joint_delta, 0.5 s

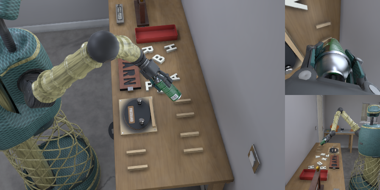R joints 150 33 14 129 -109 -66 44, 659 -402 205, 40 -59 -70, 40 -57 72, 64. Torso joints 658. Camera 6 -1323 1470, 31 56 -77, 85 -53 -4

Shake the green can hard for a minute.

R535616405466498585363490
